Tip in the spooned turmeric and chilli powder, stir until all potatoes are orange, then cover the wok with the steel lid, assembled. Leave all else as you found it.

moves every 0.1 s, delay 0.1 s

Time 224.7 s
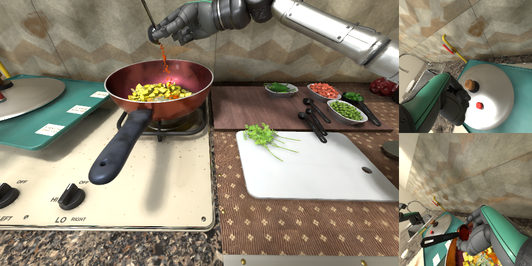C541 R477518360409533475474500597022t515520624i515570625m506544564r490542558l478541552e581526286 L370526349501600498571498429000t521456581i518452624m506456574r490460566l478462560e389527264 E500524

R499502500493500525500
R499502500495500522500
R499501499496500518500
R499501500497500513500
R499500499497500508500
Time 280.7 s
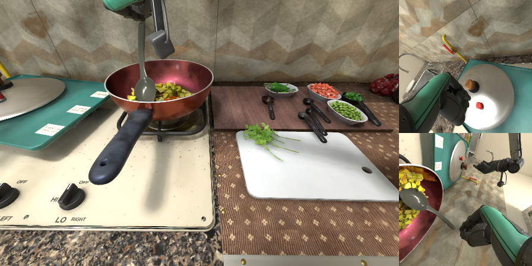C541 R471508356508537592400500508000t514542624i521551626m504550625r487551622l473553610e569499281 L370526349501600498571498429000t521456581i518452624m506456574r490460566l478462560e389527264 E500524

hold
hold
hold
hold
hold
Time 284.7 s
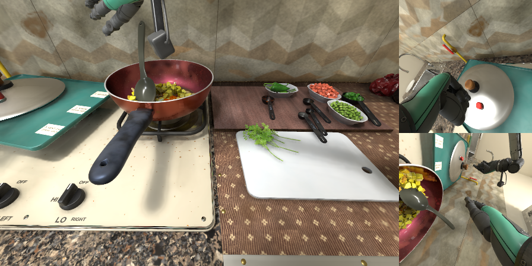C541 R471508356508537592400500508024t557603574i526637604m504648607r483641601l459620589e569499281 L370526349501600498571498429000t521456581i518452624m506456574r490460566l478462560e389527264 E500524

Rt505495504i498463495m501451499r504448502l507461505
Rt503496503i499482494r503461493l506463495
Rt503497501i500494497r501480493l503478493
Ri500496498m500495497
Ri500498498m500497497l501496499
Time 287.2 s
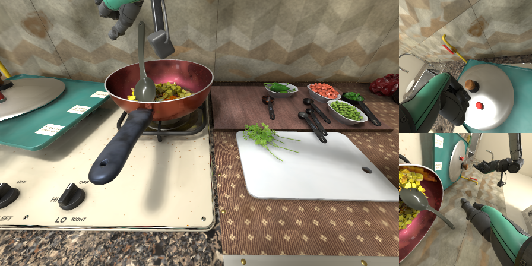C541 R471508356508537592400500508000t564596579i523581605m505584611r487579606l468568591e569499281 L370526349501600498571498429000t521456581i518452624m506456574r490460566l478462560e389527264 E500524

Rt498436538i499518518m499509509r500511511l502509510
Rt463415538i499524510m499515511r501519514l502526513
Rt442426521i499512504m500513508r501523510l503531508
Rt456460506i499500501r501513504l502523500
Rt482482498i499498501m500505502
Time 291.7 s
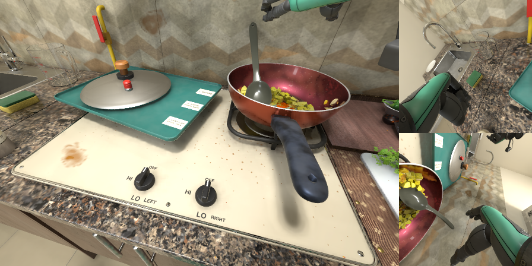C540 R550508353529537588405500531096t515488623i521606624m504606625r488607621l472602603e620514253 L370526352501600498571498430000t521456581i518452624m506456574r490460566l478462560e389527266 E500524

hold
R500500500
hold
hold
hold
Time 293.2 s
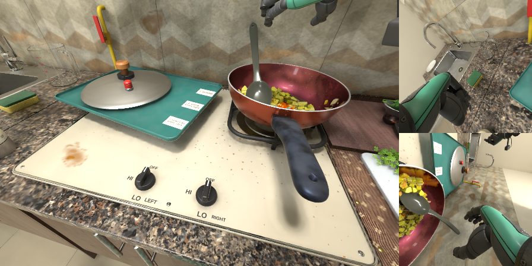C540 R549511358523552582404501527070t515504624i521588625m504591625r488591621l473587609e616512258 L370526352501600498571498430000t521456581i518452624m506456574r490460566l478462560e389527267 E500524

R497506515487496503500t500502500i500499500m499500500r500495500
R497506515487495503500t500509499i500496500m500498500r500495500l500498500
R496506515487495503500t500502500m500495500l500497500
R496506516487496503500t500503500m500495500
R496505516487496503500m500499500
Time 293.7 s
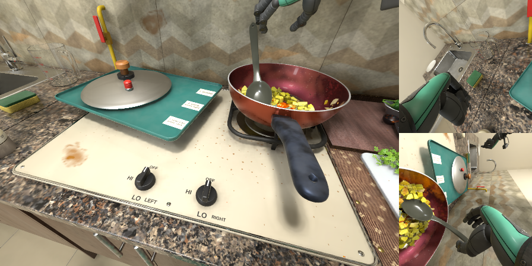C540 R547515366514571569402503518047t515518624i521578625m504581625r488578621l473580610e608510268 L370526352501600498571498430000t521456581i518452624m506456574r490460566l478462560e389527267 E500524

R497506516487496502500t500509499i500495500m500499500e475494520
R497506515488496502500t499500500i500499500m500498500
R497505515488496502500t500498500
R496506515488496503500
R497505512490497502500
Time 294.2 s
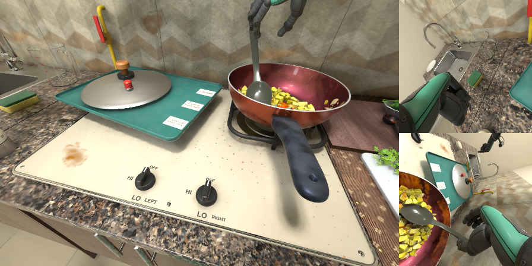C540 R545519373507586551401501510042t515519624i521575625m504577625r488577621l473579609e595508279 L370526352501600498571498430000t521456581i518452624m506456574r490460566l478462560e389527267 E500524

R498504508494498501500
R500501504497499501500
hold
hold
hold
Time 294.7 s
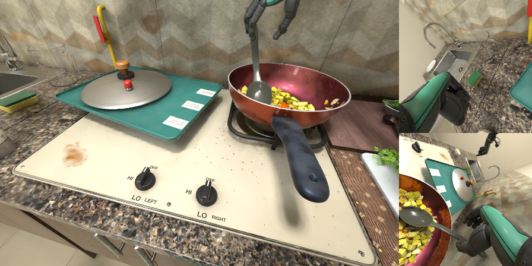C540 R543521376502591541400499506044t515518624i521576625m504577625r488577621l473579609e585508284 L370526352501600498571498430000t521456581i518452624m506456574r490460566l478462560e389527267 E500524

R500499500
hold
hold
hold
hold
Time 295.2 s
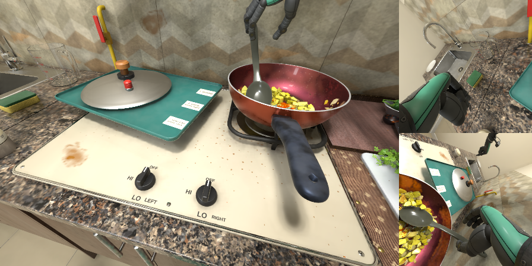C540 R543521377502591542400500507044t515518624i521576625m504577625r488577621l473579609e585508284 L370526352501600498571498430000t521456581i518452624m506456574r490460566l478462560e389527267 E500524

hold
hold
hold
hold
hold
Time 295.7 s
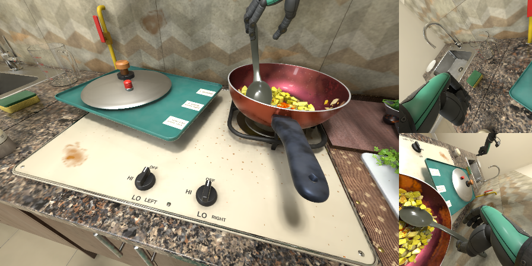C540 R543521377502591542400500507044t515518624i521576625m504577625r488577621l473579609e585508284 L370526352501600498571498430000t521456581i518452624m506456574r490460566l478462560e389527267 E500524

hold
hold
hold
hold
hold
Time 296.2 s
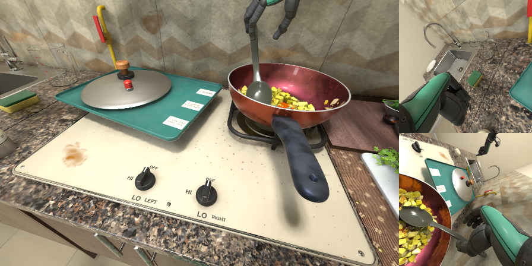C540 R543521377502591542400500507044t515518624i521576625m504577625r488577621l473579609e585508284 L370526352501600498571498430000t521456581i518452624m506456574r490460566l478462560e389527267 E500524

hold
hold
hold
hold
hold
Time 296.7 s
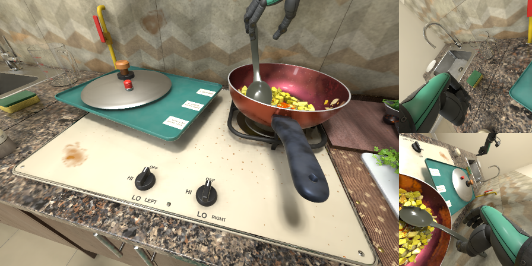C540 R543521377502591542400500507044t515518624i521576625m504577625r488577621l473579609e585508284 L370526352501600498571498430000t521456581i518452624m506456574r490460566l478462560e389527267 E500524

R500504502t500504500i500496500m500496500r500496500l500496500
R499509505t500506500i500497500m500498500
R499513508499500500500t500501500m500498500r500499500l500500499
R499513509t500503500i500497500m500498500r500499500l500499500
R499513509499500500500t501510498i500493499m500496499
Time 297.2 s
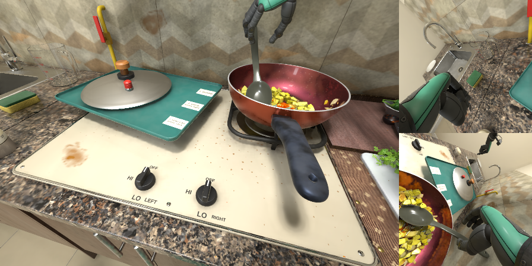C540 R543524378502591541400500507037t515522624i521573625m504574625r488574621l473576609e583509285 L370526352501600498571498430000t521456581i518452624m506456574r490460566l478462560e389527267 E500524

R499513509t500502500i500498500m500499500l500498500
R500513509499500500500t499497500i500503500
R499512508t499494501
R499512507
R499510506499500499500
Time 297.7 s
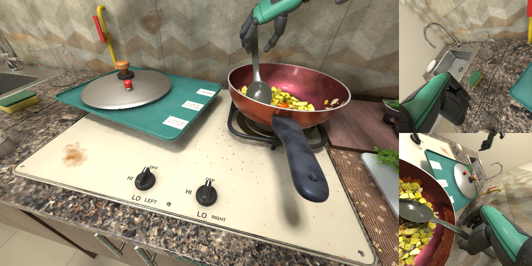C540 R543531383502592539400500506034t515523624i521572625m504572625r488573621l473575609e578512288 L370526352501600498571498430000t521456581i518452624m506456574r490460566l478462560e389527267 E500524

R500505504
R500501501500500500500
hold
hold
R500500500
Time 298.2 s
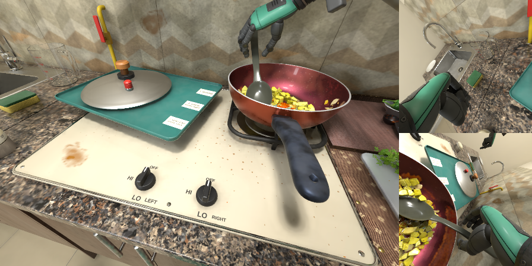C540 R543534385503592539400500506036t515521624i521573625m504572625r488573621l473575609e575513289 L370526352501600498571498430000t521456581i518452624m506456574r490460566l478462560e389527267 E500524

hold
hold
hold
hold
hold
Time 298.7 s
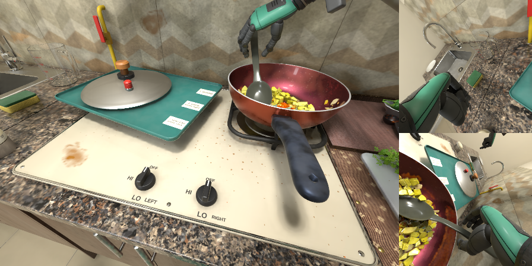C540 R543534385503592539400500507036t515521624i521573625m504572625r488573621l473575609e574513290 L370526352501600498571498430000t521456581i518452624m506456574r490460566l478462560e389527267 E500524

hold
hold
hold
hold
hold
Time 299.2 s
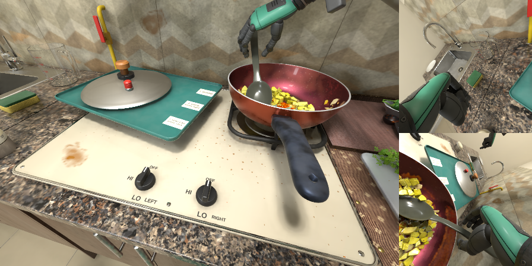C540 R543534385503592539400500507036t515521624i521573625m504572625r488573621l473575609e574513290 L370526352501600498571498430000t521456581i518452624m506456574r490460566l478462560e389527267 E500524

hold
hold
hold
hold
hold
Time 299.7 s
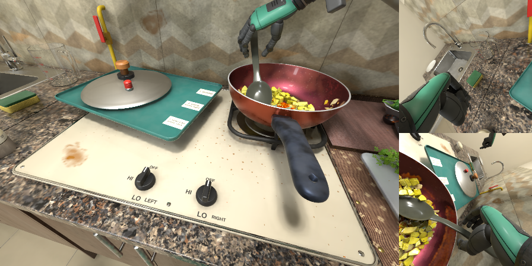C540 R543534385503592539400500507036t515521624i521573625m504572625r488573621l473575609e574513290 L370526352501600498571498430000t521456581i518452624m506456574r490460566l478462560e389527267 E500524

hold
hold
hold
hold
hold
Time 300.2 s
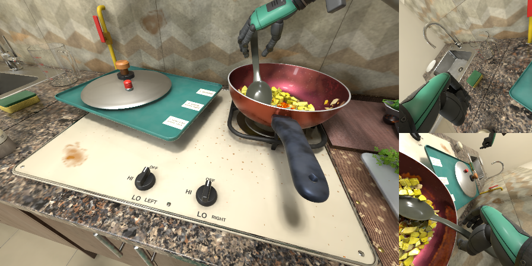C540 R543534385503592539400500507036t515521624i521573625m504572625r488573621l473575609e574513290 L370526352501600498571498430000t521456581i518452624m506456574r490460566l478462560e389527267 E500524

R500501500t500504500i500497500m500496500r500496500l500496500
R499502501t500505500i500495500m500495500r500495500l500495500
Rt500505500m500495500r500495500l500495500
Rt500504500i500495500m500495500r500495500l500495500
Rt500504500i500495500m500495500r500495500l500495500
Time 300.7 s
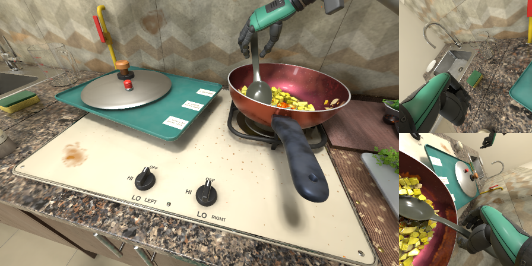C540 R542535385503592539400500507027t515526624i521568625m504568625r488568621l472570609e574513290 L370526352501600498571498430000t521456581i518452624m506456574r490460566l478462560e389527267 E500524

Rt500504500i500495500m500495500r500495500l500495500
Rt500504500i500495500m500495500r500495500l500495500
Rt500504500i500495500m500495500r500495500l500495500
Rt500499500i500495500m500500499r500495500l500495500
Rt500507498i500497499m500498499r500499500l500495500
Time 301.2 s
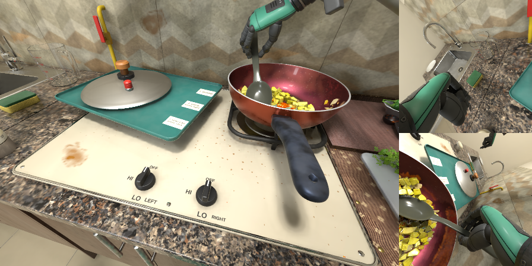C540 R542535385503592539400500506016t515530625i521561626m504561626r488561622l472562609e574513290 L370526352501600498571498430000t521456581i518452624m506456574r490460566l478462560e389527267 E500524

Rt502524491i500490496m500494497r500497499
Rt504538483i499483492m500490496r500495498
Rt505540480i499480491m501488495r500494498
Ri499479491r501493497
hold
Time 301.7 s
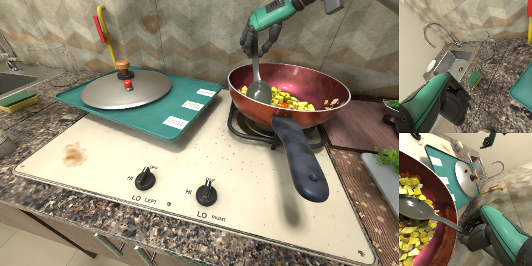C540 R542535385503592539400500506012t515533624i520560625m504560625r487560622l472557609e574513290 L370526352501600498571498430000t521456581i518452624m506456574r490460566l478462560e389527267 E500524

hold
hold
hold
R500496499503500500500
R500491498506500500500
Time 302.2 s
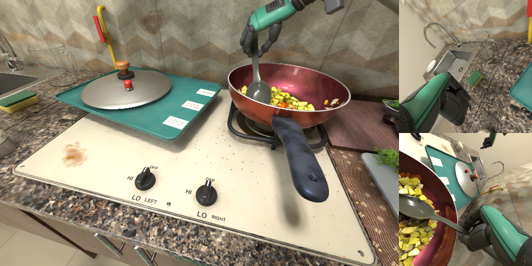C540 R542535385503592539400500506012t515533624i517560625m505560625r488560622l472557609e574513290 L370526352501600498571498430000t521456581i518452624m506456574r490460566l478462560e389527267 E500524

R501485495509500500500e530495488
R500481492512500500500t503537481i503477490m500488494r500496499
R500480490514500500500
R500480489514499500500
R501482488515499499500t501537481i495479491
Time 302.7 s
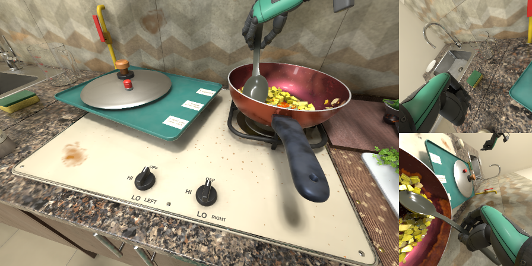C541 R542527383503584554400500506011t518533624i525560626m504560625r488558621l472557609e588512284 L370526352501600498571498430000t521456581i518452624m506456574r490460566l478462560e389527267 E500524

R500483487515499500500
R500485485515499500500
R500486484515499500500t504523487i501482492m500493498r500498499l500497500
R501489483516499499500
R501490483515499499500t500491506i504499501m500502503r500499502l501497500
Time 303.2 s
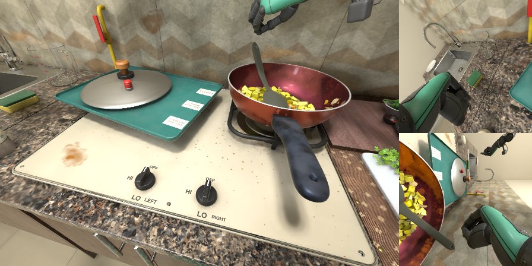C540 R542517376503564576400500504000t515549618i516556624m504552622r488554620l472555609e606514272 L370526352501600498571498430000t521456581i518452624m506456574r490460566l478462560e389527267 E500524

R501494489510500499500t500492506i505498501m500500503e514502486
Rt500494504i504496500m500499502r500498501e505499494
R499500500500500500500t500499502i501495500r500497500
R499500500t501508497i500495498m501498499
Rt503525489i499487494m501494497
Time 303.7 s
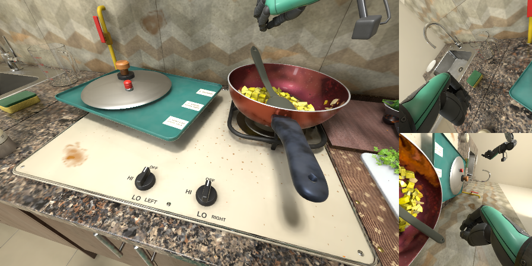C540 R543515373503555584400500504000t515542624i521554626m504551625r488552622l473553609e609514269 L370526352501600498571498430000t521456581i518452624m506456574r490460566l478462560e389527267 E500524

Rt505533482i498482491m501491495
Rt503523489i498487495m500493497
Rt502513495i498491497m500495498
Rt501502499i499496499m500498500
Rt501498500i500498499m500499500
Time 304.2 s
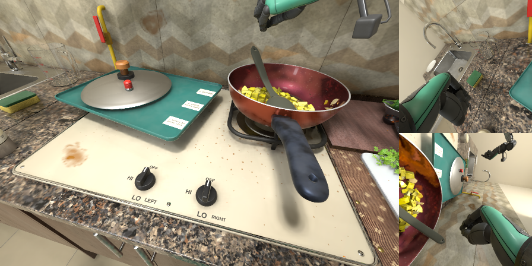C540 R543515373503555583400500504000t514548623i522554626m504550625r488551622l473553609e609514269 L370526352501600498571498430000t521456581i518452624m506456574r490460566l478462560e389527267 E500524

hold
hold
hold
hold
hold
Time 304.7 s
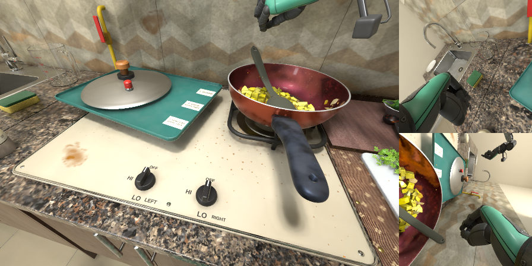C540 R543515373503555583400500504000t514544623i522553625m503550625r488551622l473553609e609514269 L370526352501600498571498430000t521456581i518452624m506456574r490460566l478462560e389527267 E500524

Rt500502499
hold
hold
hold
hold
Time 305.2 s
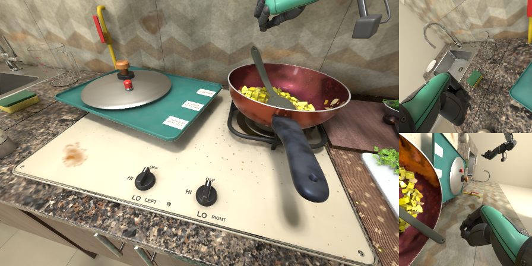C540 R543515373503555583400500504000t514544623i522553625m503550625r488551622l473553609e609514269 L370526352501600498571498430000t521456581i518452624m506456574r490460566l478462560e389527267 E500524

hold
hold
hold
hold
hold
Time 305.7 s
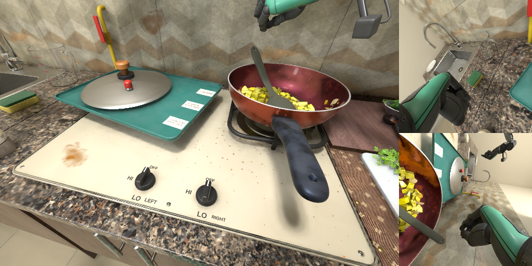C540 R543515373503555583400500504000t514544623i522553625m503550625r488551622l473553609e609514269 L370526352501600498571498430000t521456581i518452624m506456574r490460566l478462560e389527267 E500524

hold
hold
hold
hold
hold
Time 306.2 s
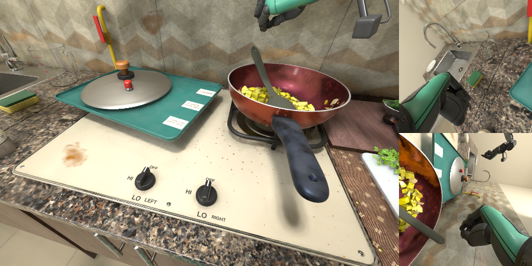C540 R543515373503555583400500504000t514544623i522553625m503550625r488551622l473553609e609514269 L370526352501600498571498430000t521456581i518452624m506456574r490460566l478462560e389527267 E500524

hold
hold
hold
hold
hold
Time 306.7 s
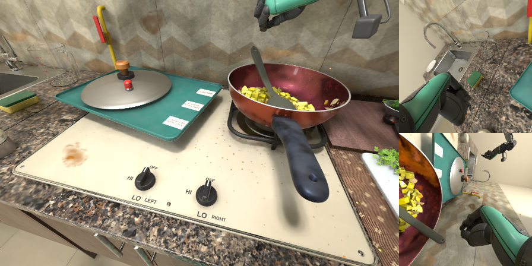C540 R543515373503555583400500504000t514544623i522553625m503550625r488551622l473553609e609514269 L370526352501600498571498430000t521456581i518452624m506456574r490460566l478462560e389527267 E500524

Rt501503500i499498500
Ri499497499
Ri499497499
hold
hold
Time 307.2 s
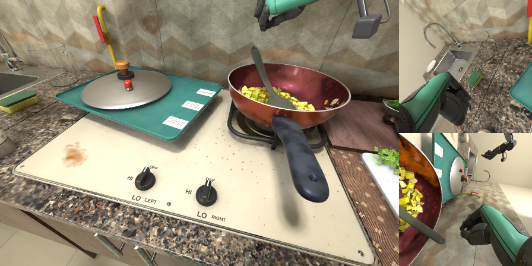C540 R543515373503555583400500504000t514544624i521553625m503550625r488551622l473553609e609514269 L370526352501600498571498430000t521456581i518452624m506456574r490460566l478462560e389527267 E500524

hold
Ri500498500
Rt501502499
hold
Ri500497499
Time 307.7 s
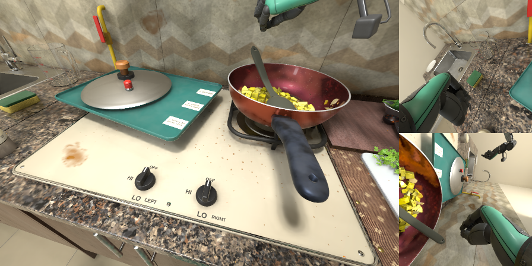C540 R543515373503555583400500504000t514544624i521554626m503550625r488551622l473553609e609514269 L370526352501600498571498430000t521456581i518452624m506456574r490460566l478462560e389527267 E500524

hold
Ri500498499
hold
hold
hold
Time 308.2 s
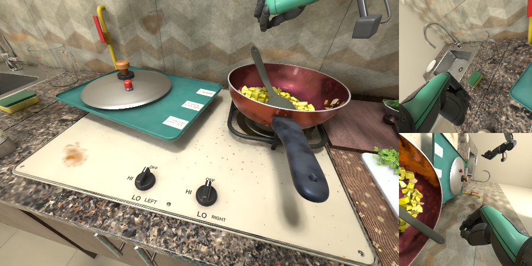C540 R543515373503555583400500504000t515544623i522553626m503550625r488551622l473553609e609514269 L370526352501600498571498430000t521456581i518452624m506456574r490460566l478462560e389527267 E500524

hold
hold
hold
hold
hold
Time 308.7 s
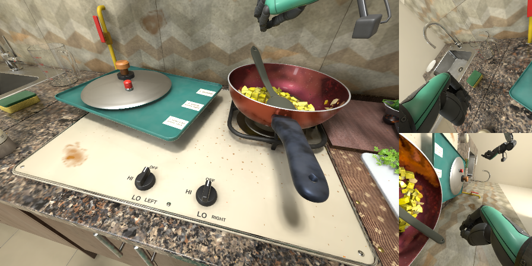C540 R543515373503555583400500504000t515544623i522553626m503550625r488551622l473553609e609514269 L370526352501600498571498430000t521456581i518452624m506456574r490460566l478462560e389527267 E500524

hold
hold
hold
hold
hold
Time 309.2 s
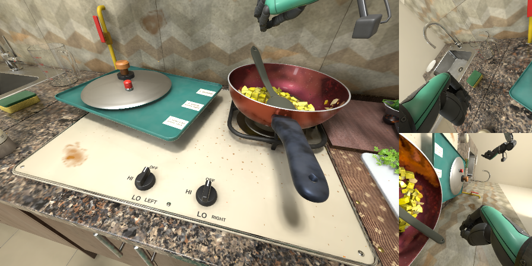C540 R543515373503555583400500504000t515544623i522553626m503550625r488551622l473553609e609514269 L370526352501600498571498430000t521456581i518452624m506456574r490460566l478462560e389527267 E500524

hold
hold
hold
hold
hold
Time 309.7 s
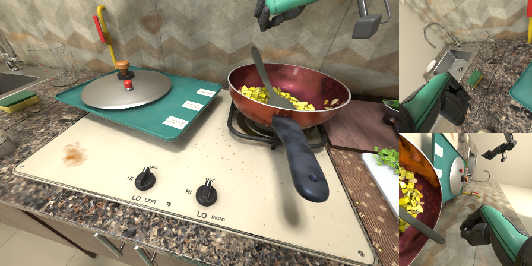C540 R543515373503555583400500504000t515544623i522553626m503550625r488551622l473553609e609514269 L370526352501600498571498430000t521456581i518452624m506456574r490460566l478462560e389527267 E500524

hold
hold
hold
hold
hold
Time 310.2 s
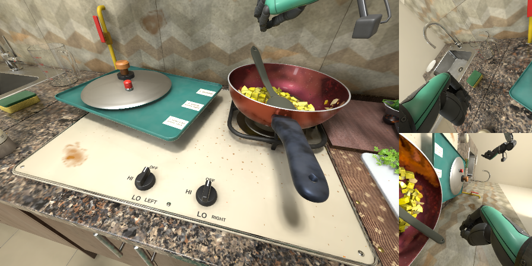C540 R543515373503555583400500504000t515544623i522553626m503550625r488551622l473553609e609514269 L370526352501600498571498430000t521456581i518452624m506456574r490460566l478462560e389527267 E500524

hold
hold
hold
hold
Rt501503500i499497499
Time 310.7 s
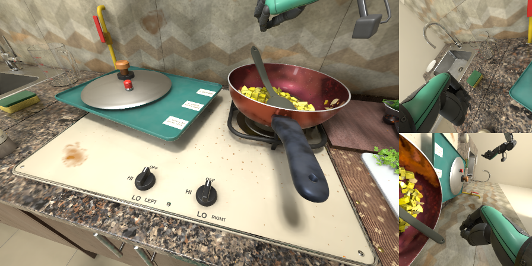C540 R543515373503555583400500504000t515544623i522553626m503550625r488551622l473553609e609514269 L370526352501600498571498430000t521456581i518452624m506456574r490460566l478462560e389527267 E500524

hold
hold
Rt500503499i500498499
hold
Rt500496500i500506501m501498499
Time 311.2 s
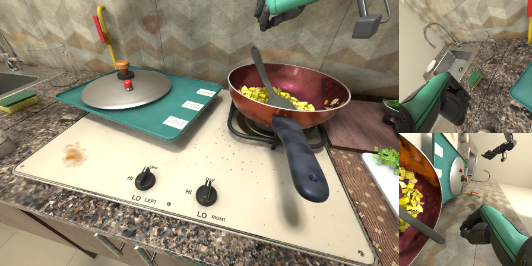C540 R543515373503555583400500504000t514544624i521554626m503550625r488551622l473553609e609514269 L370526352501600498571498430000t521456581i518452624m506456574r490460566l478462560e389527267 E500524

Rt500480503i501523504m502489484r501492492l502496498
Rt497460503i499537502m502487465r503483472l508486485
Rt497454499i495541496m502496457r502488455l509482466
Rt502468497m501505469r501499459l504491459
Rt503480496i495515496r499505479l499501471
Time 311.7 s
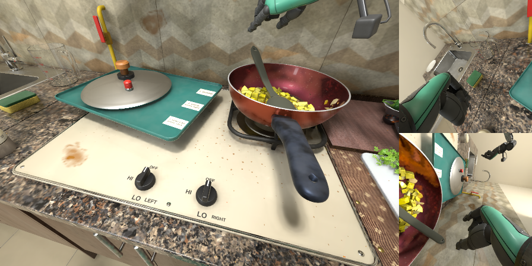C540 R543515373503555583400500504042t512507627i520591628m506538589r491534590l480538591e609514269 L370526352501600498571498430000t521456581i518452624m506456574r490460566l478462560e389527267 E500524

Rm500502495r500503494l499504487
Rl500501496
Rr500500499l500500498
Rr500500499
R500500500t500506502i500494502r499502497l500501498
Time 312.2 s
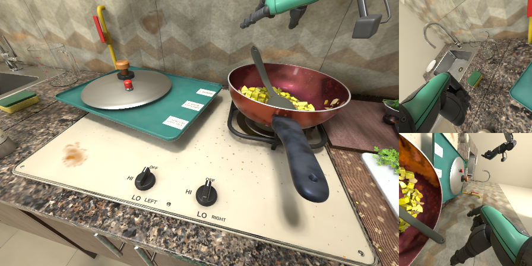C540 R543515373503555583400500504072t515488623i515605624m506543574r491538569l479538561e609514269 L370526352501600498571498430000t521456581i518452624m506456574r490460566l478462560e389527267 E500524

R501503504499499500500t500512502i500487502
R502507509498499500500t500515501i500484501
R503512514497498500500t500511500i500489500
R504514517497497500500t500508499i500490499
R505514518496497500500t500510500i500495500
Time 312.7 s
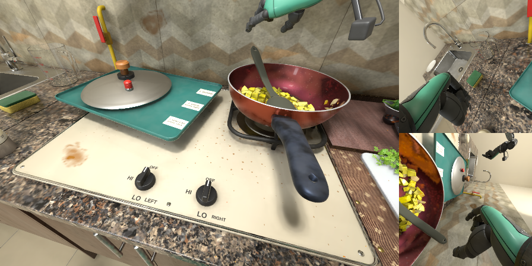C540 R543518376502557582400500502048t515503625i515589625m506543574r490540566l479539560e607515271 L370526352501600498571498430000t521456581i518452624m506456574r490460566l478462560e389527267 E500524

R505514517496498500500t500505500i500495500
R504513517497498500500t500504500i500496500
R504513517497497500500t500503500
R505514518496497500500i500498500
R505514518496498500500i500497500
